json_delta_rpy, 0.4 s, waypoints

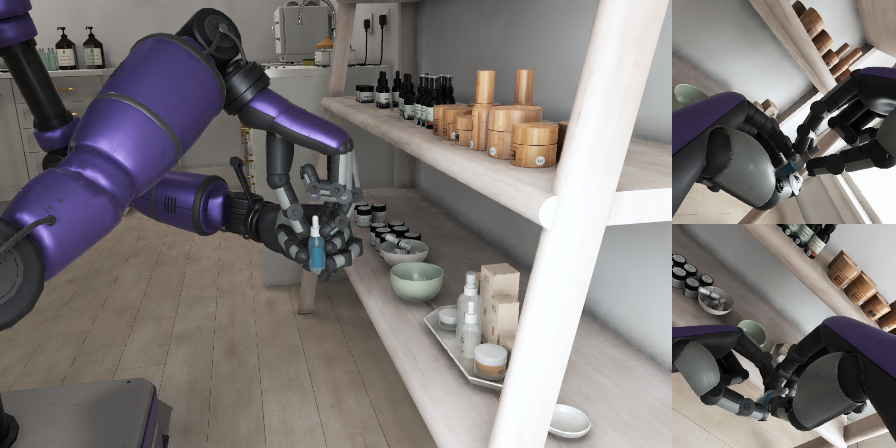R 683 -74 208, 2 -3 -100, 100 6 2, 10, tips 26 63 218, 42 99 219, 11 100 220, -17 70 115, -37 68 104. L 686 -68 152, -10 -99 -8, -100 10 0, 23, tips 26 -58 218, 41 -106 219, 11 -107 219, -17 -75 98, -39 -73 89. Camera 566 -1000 487, 16 94 -29, 98 -17 -3

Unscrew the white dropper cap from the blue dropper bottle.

{"right": {"position": {"x": 0.3, "y": -1.4, "z": -0.2}, "rotation": {"roll": -0.1, "pitch": -0.2, "yaw": 3.9}, "grip": 0.00, "thumb": {"thumb_x": 2.0, "thumb_y": 22.7, "thumb_z": -6.8}, "index": {"index_x": -2.4, "index_y": -9.5, "index_z": -3.5}, "middle": {"middle_x": -1.1, "middle_y": -10.5, "middle_z": -4.7}, "ring": {"ring_x": 0.1, "ring_y": 0.8, "ring_z": -9.0}, "little": {"little_x": 1.3, "little_y": 1.4, "little_z": -7.9}}, "left": {"position": {"x": 0.9, "y": -0.2, "z": 0.1}, "rotation": {"roll": 0.0, "pitch": 0.1, "yaw": -1.0}, "grip": 0.05, "thumb": {"thumb_x": 3.3, "thumb_y": -29.8, "thumb_z": -9.7}, "index": {"index_x": -2.2, "index_y": 14.8, "index_z": -4.9}, "middle": {"middle_x": -0.5, "middle_y": 13.6, "middle_z": -5.6}, "ring": {"ring_x": -0.2, "ring_y": -0.4, "ring_z": -0.5}, "little": {"little_x": 0.9, "little_y": 0.7, "little_z": 0.1}}}
